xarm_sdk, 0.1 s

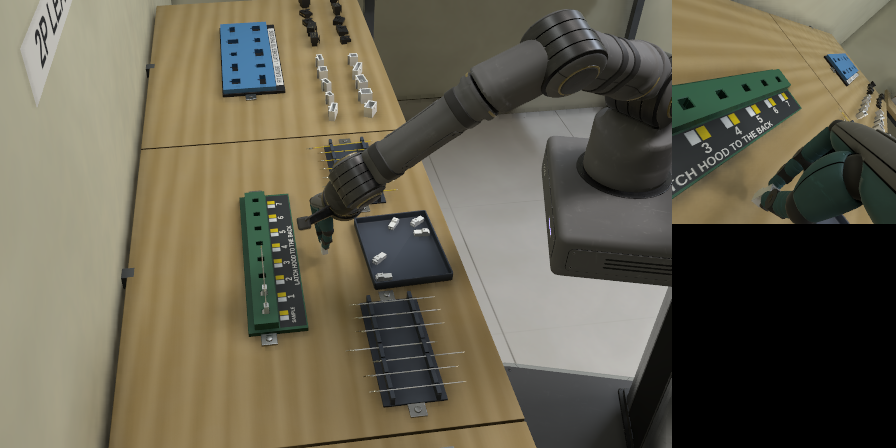R 533 146 843, 1 0 -100, 48 -88 0, 0, tips 13 31 104, 13 47 106, 5 37 57. Base. Camera 364 1084 1647, 12 -77 -63, -99 -16 0
arm.set_servo_cartesian([532.7, 146.1, 843.2, 179.9, -0.7, 28.5])
arm.set_gripper_position(0)
arm.move_thumb(12.6, 31.4, 104.5)
arm.move_index(13.4, 46.8, 105.7)
arm.move_middle(5.5, 36.9, 56.7)
base.move(0.0, 0.0, 0.0)

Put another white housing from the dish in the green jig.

arm.set_servo_cartesian([541.2, 154.2, 866.8, 179.8, -0.6, 36.5])
arm.move_thumb(13.5, 38.7, 102.4)
arm.move_index(14.5, 39.7, 103.5)
arm.move_middle(5.4, 36.9, 55.2)
base.move(0.1, 0.0, 0.0)
